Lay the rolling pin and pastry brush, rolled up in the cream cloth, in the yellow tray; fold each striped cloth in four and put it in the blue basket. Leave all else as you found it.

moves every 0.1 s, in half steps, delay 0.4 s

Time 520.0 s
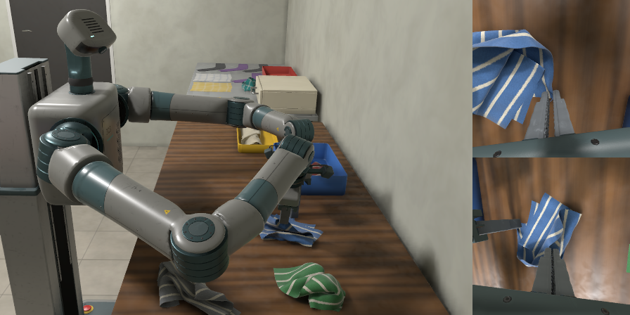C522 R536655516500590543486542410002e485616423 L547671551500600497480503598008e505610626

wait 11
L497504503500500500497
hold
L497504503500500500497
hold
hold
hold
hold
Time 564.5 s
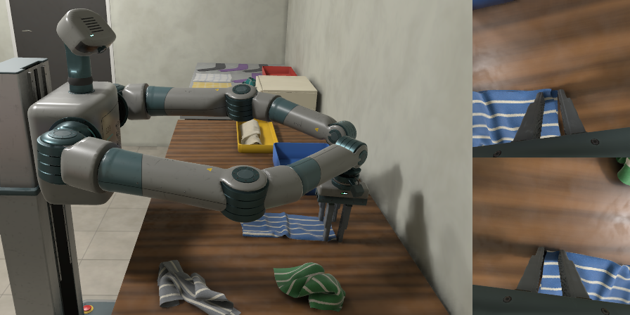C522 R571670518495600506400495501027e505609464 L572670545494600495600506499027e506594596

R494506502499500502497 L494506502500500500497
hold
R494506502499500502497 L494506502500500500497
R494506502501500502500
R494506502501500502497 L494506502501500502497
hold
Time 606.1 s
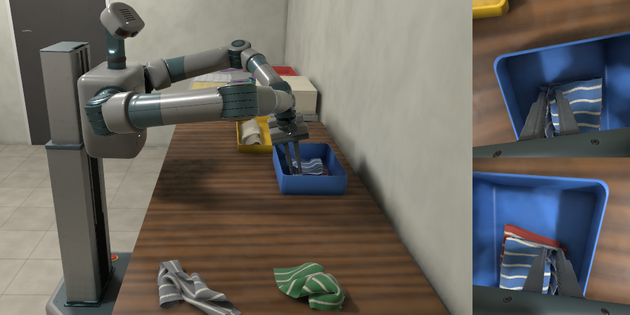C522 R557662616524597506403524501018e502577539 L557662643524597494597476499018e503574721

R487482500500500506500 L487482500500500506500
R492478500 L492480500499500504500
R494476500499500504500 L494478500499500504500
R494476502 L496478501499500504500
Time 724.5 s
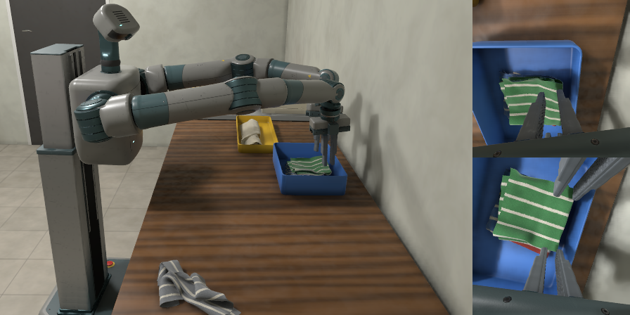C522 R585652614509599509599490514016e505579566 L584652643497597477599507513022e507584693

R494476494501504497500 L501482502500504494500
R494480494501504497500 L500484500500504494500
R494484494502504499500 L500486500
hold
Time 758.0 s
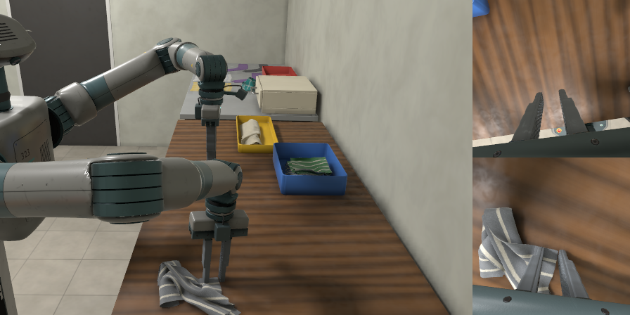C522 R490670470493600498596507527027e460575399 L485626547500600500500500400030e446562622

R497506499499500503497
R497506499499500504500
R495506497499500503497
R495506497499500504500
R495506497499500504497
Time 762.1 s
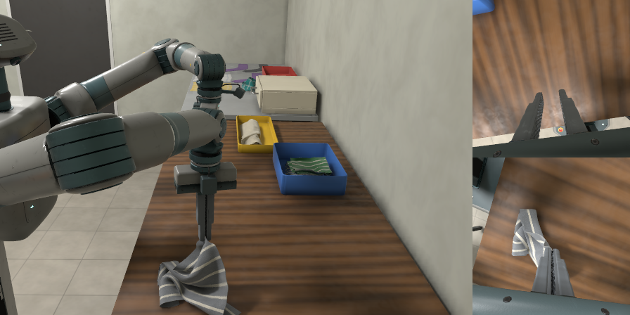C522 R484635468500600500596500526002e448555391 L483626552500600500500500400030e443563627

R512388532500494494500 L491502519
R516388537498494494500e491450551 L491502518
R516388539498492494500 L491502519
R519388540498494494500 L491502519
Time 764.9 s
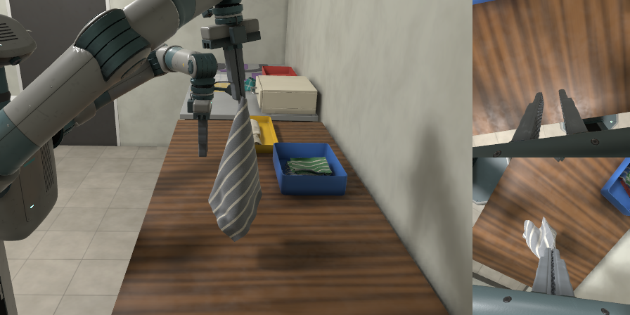C522 R503569511515599499587487548002e446530445 L477628570500600500500500400030e432569641

hold
hold
hold
hold
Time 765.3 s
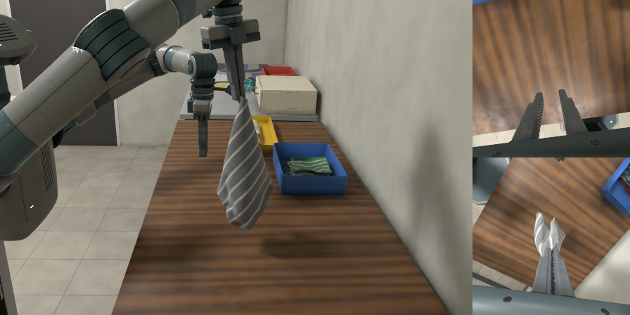C522 R503570511515599499587487548002e446530445 L477628570500600500500500400030e432569641

hold
hold
hold
hold
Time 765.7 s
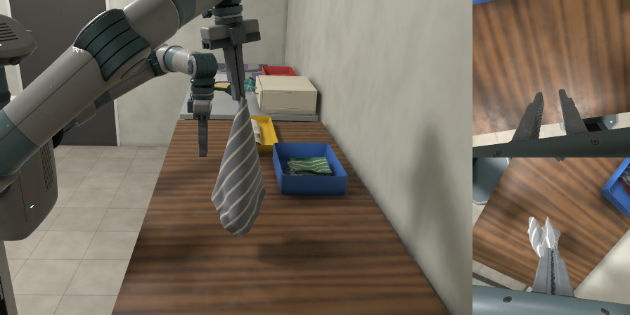C522 R503570511515599499587487548002e446530445 L477628570500600500500500400030e432569641

hold
hold
hold
hold
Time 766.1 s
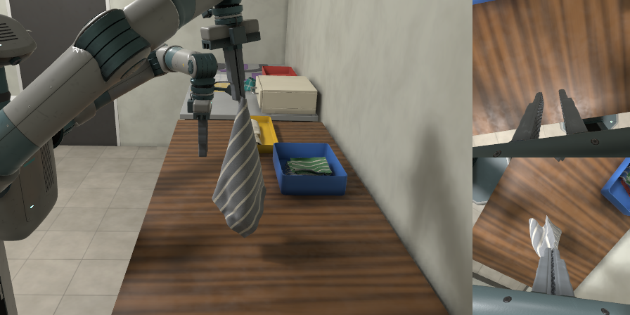C522 R503570511515599499587487548002e446530445 L477628570500600500500500400030e432569641

hold
hold
hold
hold
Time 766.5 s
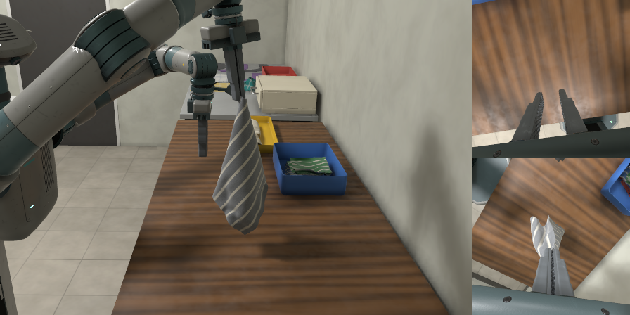C522 R503570511515599499587487548002e446530445 L477628570500600500500500400030e432569641

hold
hold
hold
hold
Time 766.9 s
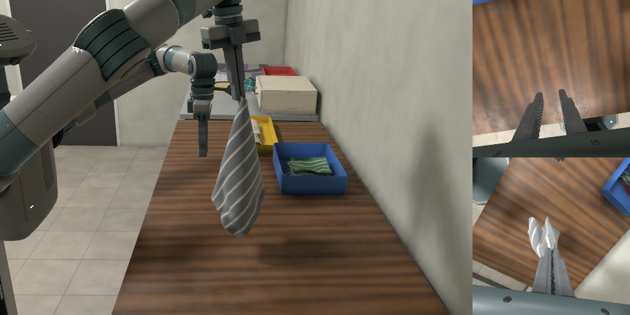C522 R503570511515599499587487548002e446530445 L477628570500600500500500400030e432569641

hold
hold
hold
hold
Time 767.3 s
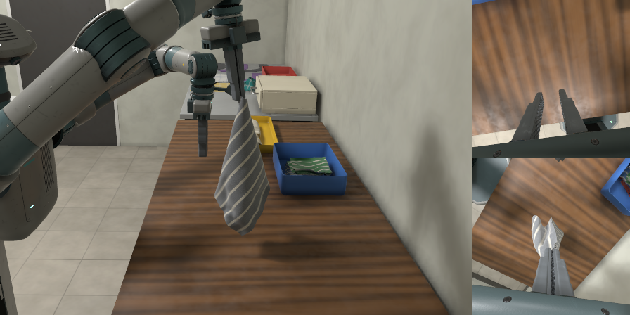C522 R503570511515599499587487548002e446530445 L477628570500600500500500400030e432569641

hold
hold
hold
hold
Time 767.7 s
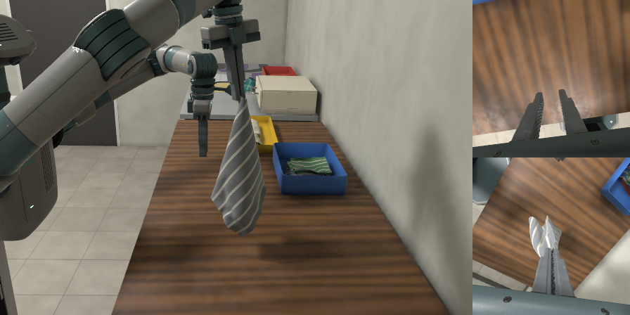C522 R503570511515599499587487548002e446530445 L477628570500600500500500400030e432569641

hold
hold
hold
hold
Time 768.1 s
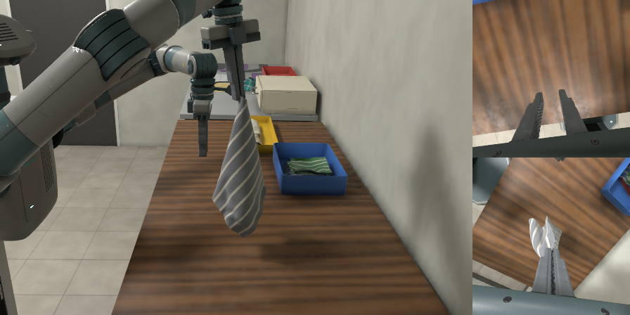C522 R503570511515599499587487548002e446530445 L477628570500600500500500400030e432569641

hold
hold
hold
hold
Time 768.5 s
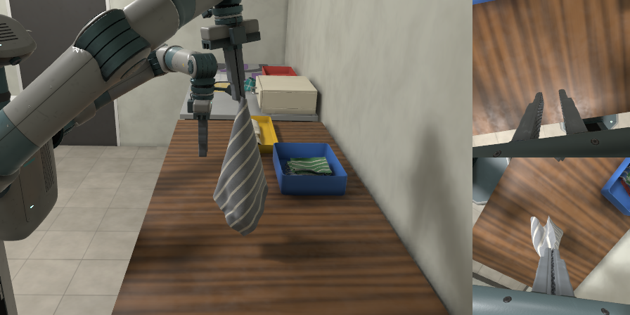C522 R503570511515599499587487548002e446530445 L477628570500600500500500400030e432569641

hold
hold
hold
hold
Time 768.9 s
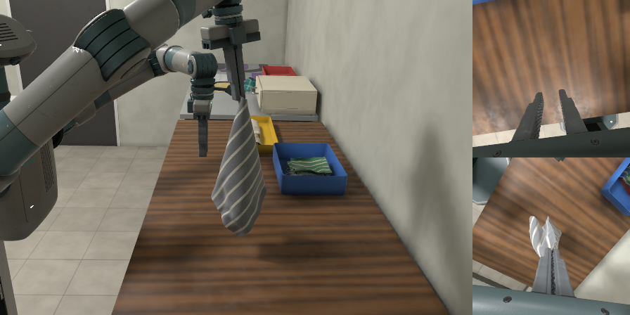C522 R503570511515599499587487548002e446530445 L477628570500600500500500400030e432569641

hold
hold
hold
hold
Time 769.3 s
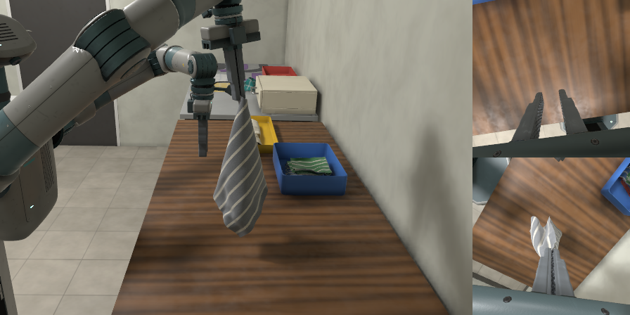C522 R503570511515599499587487548002e446530445 L477628570500600500500500400030e432569641

hold
hold
hold
hold
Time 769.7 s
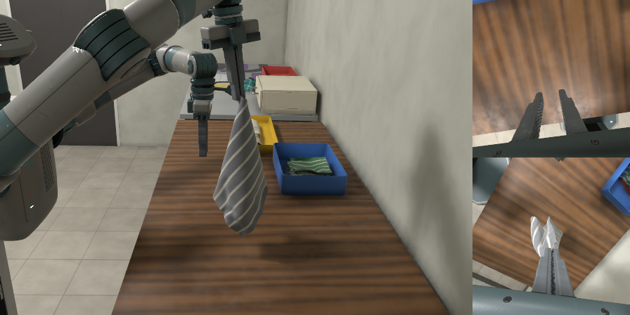C522 R503570511515599499587487548002e446530445 L477628570500600500500500400030e432569641

hold
L501498491498506494506
L504498486496510487500
L508498479493518479500
L509498474492524473500e482506516
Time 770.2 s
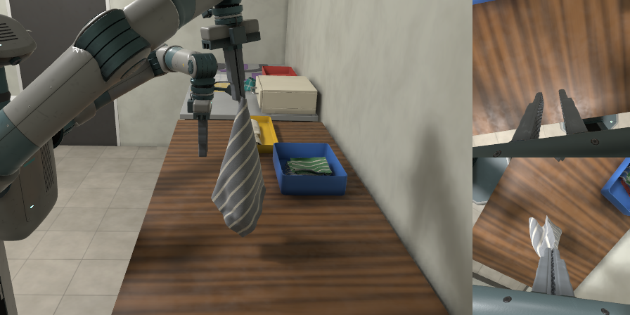C522 R503570511515599499587487548002e446530445 L477628570500600500500500400030e432569641

L511500469490528469500
L511500467490530468500
L513500467489530466500
L513498467489530466500
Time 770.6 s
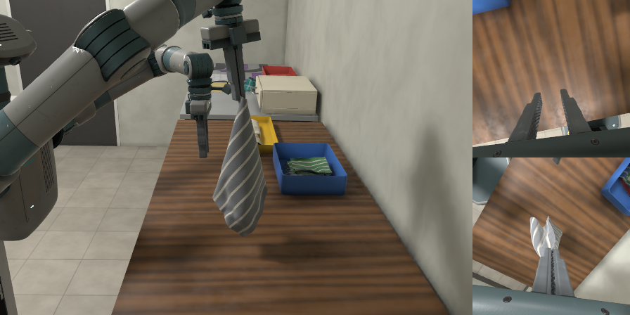C522 R503570511515599499587487548002e446530445 L479629567509600497491498400036e430570642

L513498469489530466500
L511498469490530468500
L511500469488530468500
L513500467488530468500
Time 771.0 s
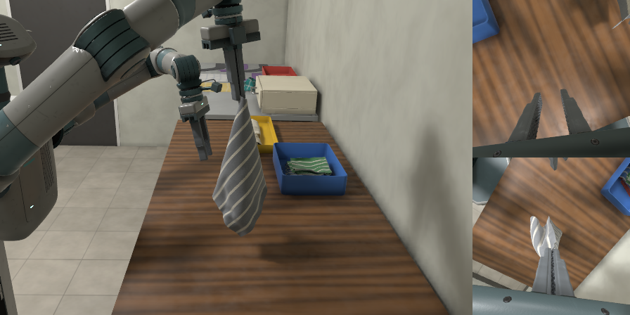C522 R503570511515599499587487548002e446530445 L481629562527596488474495404036e426572646

L513500467488528468500
L513500467488528468500
L513500467486528469500
L514500464482530470500
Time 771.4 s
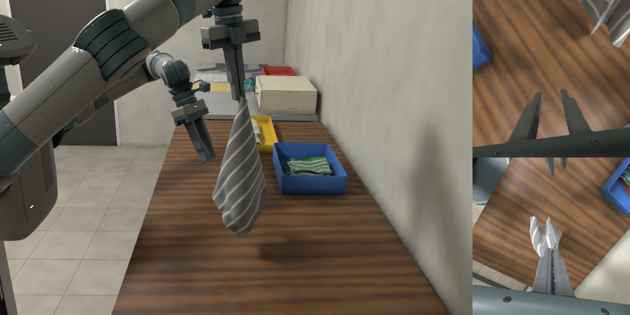C522 R503570511515599499587487548002e446530445 L483629557540588476457495410036e422578650

L514498464478530471500
L515498462475530474500e465540523
L515498462473528475500
L517498461472528477500
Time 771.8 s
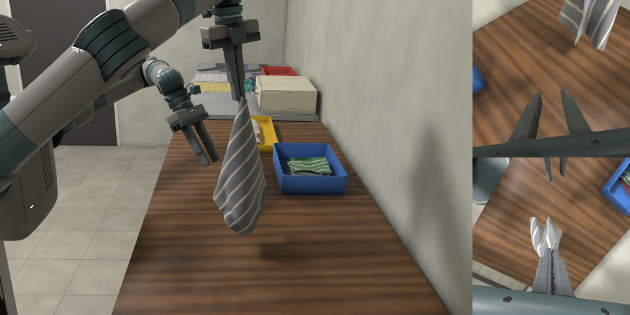C522 R503570511515599499587487548002e446530445 L486630552550578462442498419036e418584654

L515498460472528477500
L515498460472528477500
L515498460470528478500
L515498462470528478500
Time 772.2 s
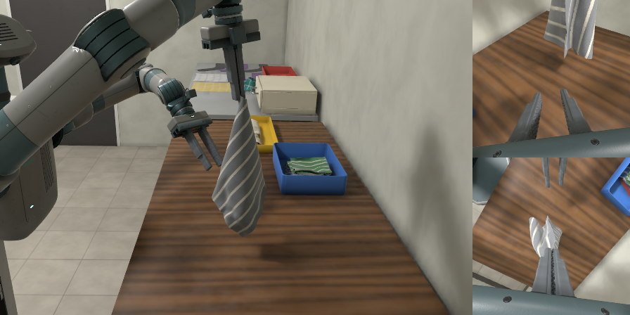C522 R503570511515599499587487548002e446530445 L488630546552564443429496430036e413590658

L516498464473528479500
L516496464473526479500
L518496463474526479500
L518496465474524479500
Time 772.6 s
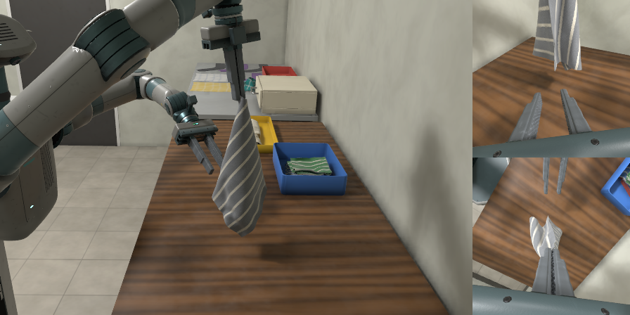C522 R503570511515599499587487548002e446530445 L491630539548547426418494443036e411597659

L515498468477522480500
L512496471478520484500
L505496477483514486500
hold
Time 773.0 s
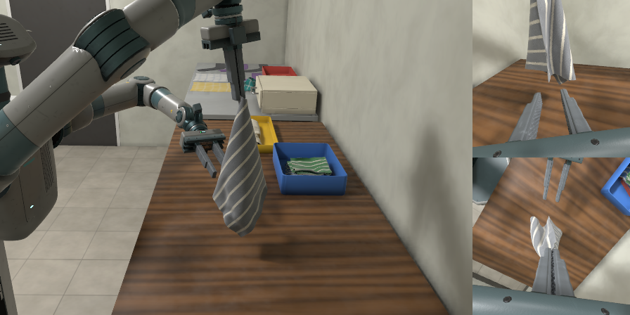C522 R503570511515599499587487548002e446530445 L494630534540530413410497457036e414605658

L498496492496504495500
hold
hold
hold
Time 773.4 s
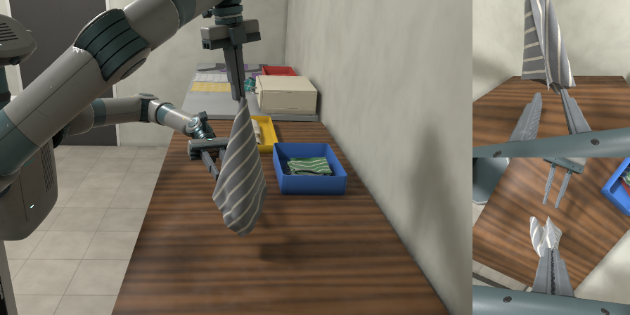C522 R503570511515599499587487548002e446530445 L496630530534518407406499466036e416619655

hold
hold
L499498496
hold
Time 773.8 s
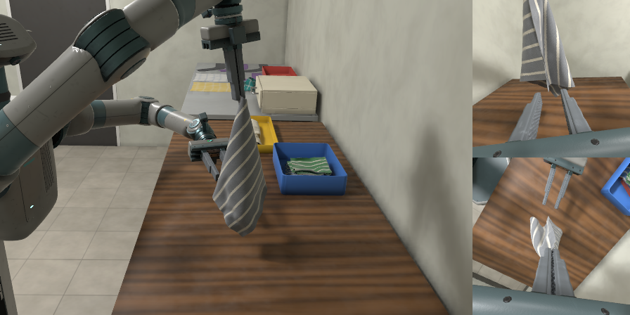C522 R503570511515599499587487548002e446530445 L496630530533517407406500467036e416619655

hold
L503498489500500500492
L506500479
L512502465
L516504457
L520506450
L520504452
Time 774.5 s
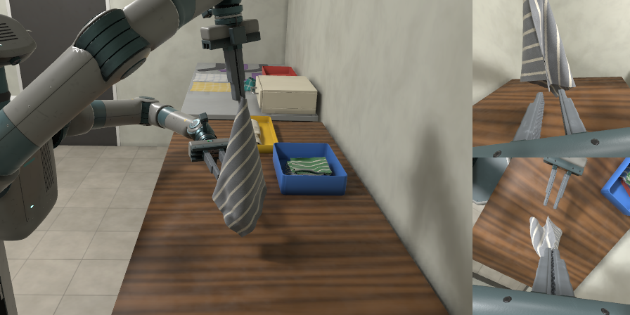C522 R503570511515599499587487548002e446530445 L496630529533517407406500467028e417619654

L518504457e542490474
L512504465e533492479
L507500477
hold
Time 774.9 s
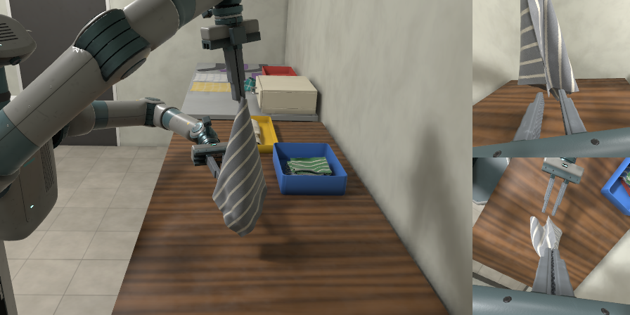C522 R503570511515599499587487548002e446530445 L500631521533517407406500467028e424619650

hold
hold
L497498499500500500492
hold
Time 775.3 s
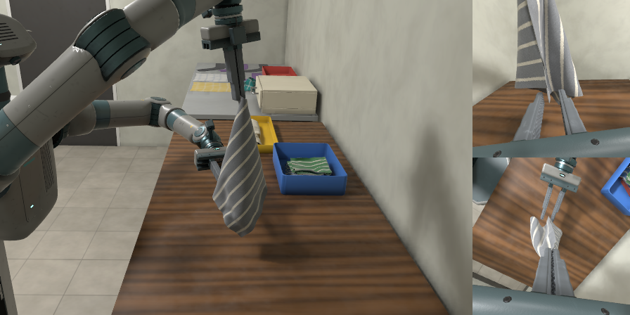C522 R503570511515599499587487548002e446530445 L502631517533517407406500467028e428618647

hold
L497498499500500500492
hold
L497498499500500500495
hold
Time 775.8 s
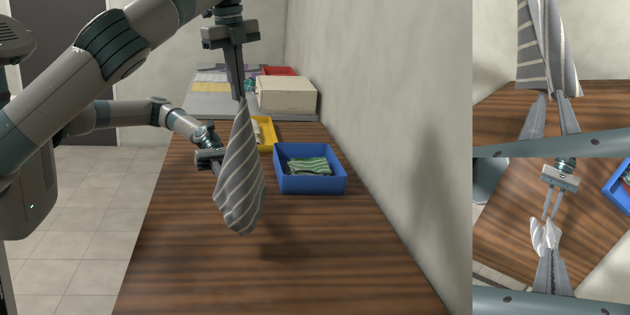C522 R503570511515599499587487548002e446530445 L502631517533517407406500467020e428618647

L499498496500500500497
hold
hold
hold
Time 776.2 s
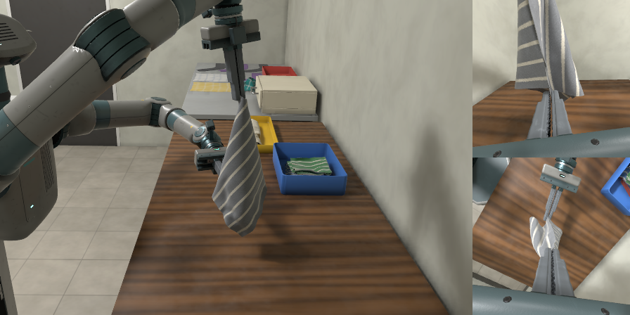C522 R503570511515599499587487548002e446530445 L502631517533517407406500467004e428618647

L497498499
hold
hold
R503500495 L492496500507496502500
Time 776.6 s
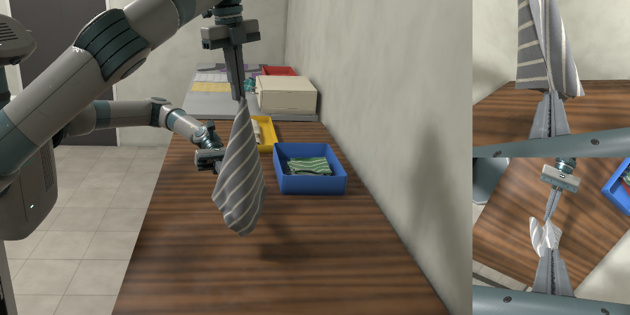C522 R503570511515599499587487548002e446530445 L502631517533517407406500467002e428618647

R506502492502502499500 L487492506512492505500
R508502491 L484490509514488506500
R506502492 L484490509513490507500
R504502492501502497500 L483492507512490505500
R505502494 L485492505510492505500
R506502492 L485492505510492505500
R506502492500502500500 L483492507511492507500
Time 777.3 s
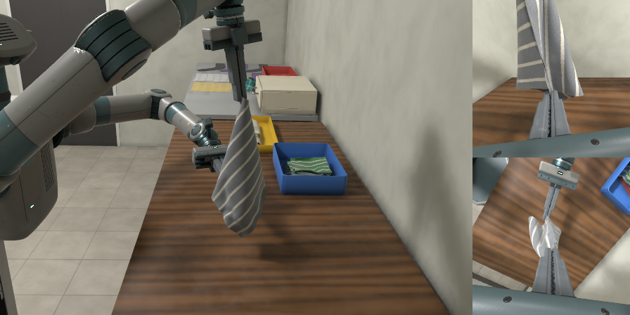C522 R504570510515599500587487547002e447531445 L500631518536523410407500463002e428604649

R508502491 L482492508513490507500e503350463
R508504491500502500500 L483492514514488506500e500340452
R508504491 L485490517517486507500e493350450
R508504491501502497500 L485490519517486507500e488380456
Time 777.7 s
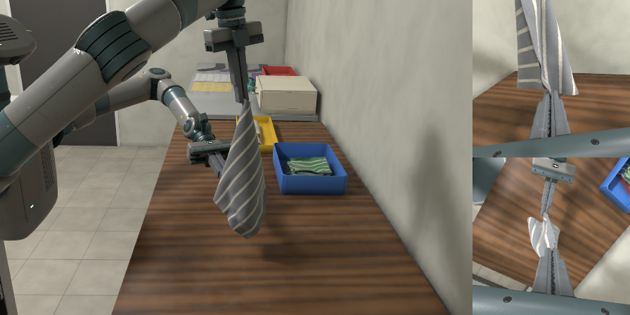C522 R505571510516599500588486546002e447531444 L498630520540528413409499458002e429585648

R508504491 L486490517517486507500e485414467
R508504493501504497500 L483492514515488508500e485438478
R508504493 L485492511513488508500e485456486
R508504493 L482492510513488508500e484466490
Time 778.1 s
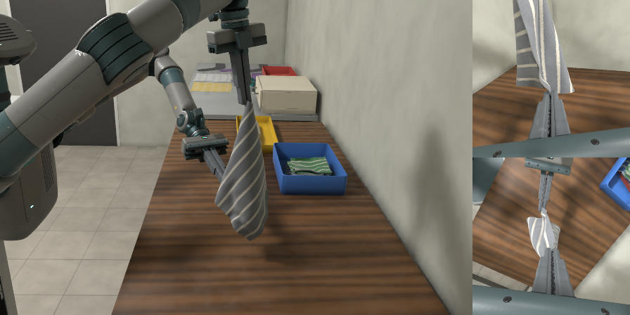C522 R507572509515599500588486545002e448532444 L496628522544536418412499452002e427560640

R507504496500502500500 L484488509513488508500e485470492
R509506495 L482486508513488508500e483470493
R509506495500504500500 L482486508511488509500e484466488
R509506495 L480488509512486511500e484462484
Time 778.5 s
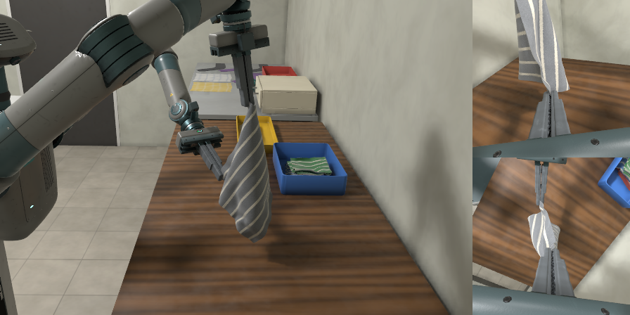C522 R509573508516599500589485544002e448532443 L493627525548544424416500446002e424551637

R511508494501504497500 L478484509515482514500e481448474
R515510493501504497500 L473478513518478517500e475430462
R518512492501504497500 L469474514521474521500e469416449
R518514492501506497500 L467472515524472522500e464408438
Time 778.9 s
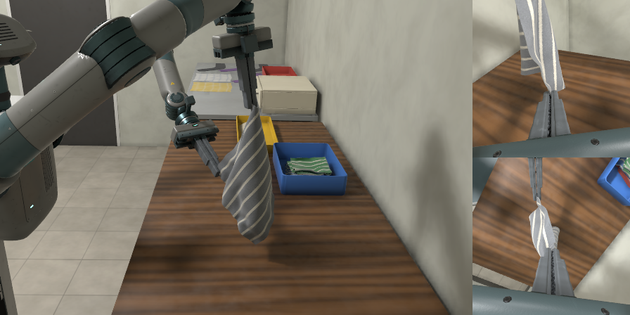C522 R511574507516599499590486542002e449533444 L491625526551552431420500441002e421546636

R519516494 L467472515524472522500e463406428
R520516496501506497500 L467472515522472522500e461406422
R521516500501506497500 L468470510520472523500e463414422
R520516504501506497500 L470470505518472524500e471430427
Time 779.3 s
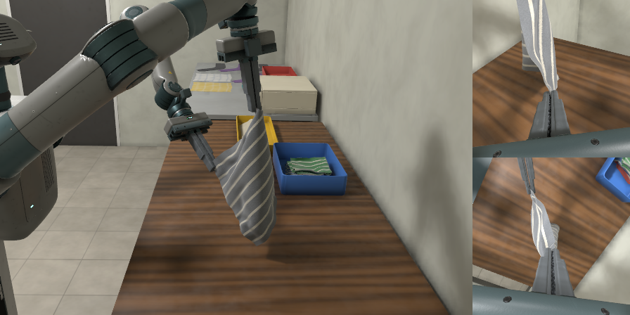C522 R514576507517599500590485540002e450535444 L487622529553563443428499431002e416534630

R521518508501506497500 L472468498516470524500e485452440
R520520510501506497500 L475468493515470527500e501472456
R521522514501506497500 L476468489513470527500e515488468
R519522515501506497500 L475468487513472527500e525496473
